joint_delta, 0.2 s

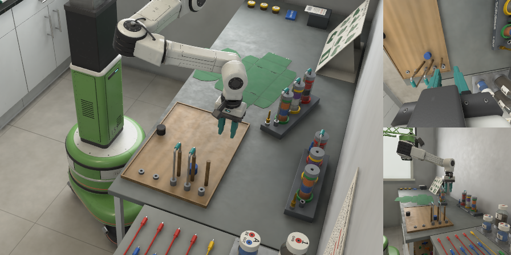R joints 102 91 -103 126 83 -79 -64, 624 -325 1051, 0 0 -100, 100 -2 0, 32. Torso joints 546. Base. Camera 936 -1534 2121, -26 71 -65, 92 39 6

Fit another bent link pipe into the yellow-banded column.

R577513485505501515424500
